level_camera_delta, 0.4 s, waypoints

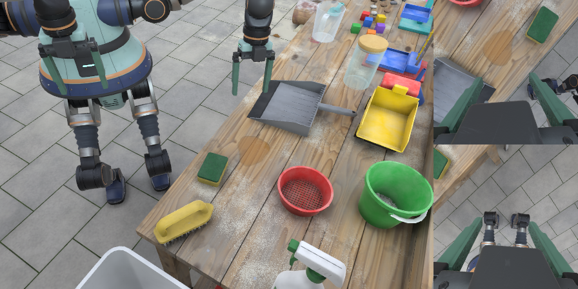R -302 432 559, 0 100 0, -97 0 -25, 80. L 99 535 681, -2 98 -18, -97 -7 -24, 80. Camera 731, 1 75 66, 100 -1 0

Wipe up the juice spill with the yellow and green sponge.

R500500500 L505551477479512501500
